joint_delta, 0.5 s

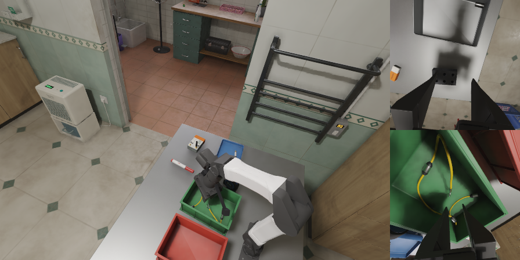R joints -22 -8 123 52 85 11, 292 -371 70, 23 0 -97, 53 84 12, 32. L joints 0 29 73 82 89 2, 399 294 106, -6 -1 -100, -2 100 -1, 75. Camera 219 35 884, 27 -65 -71, -89 -45 7

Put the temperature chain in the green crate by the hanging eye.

R500488327670500501543
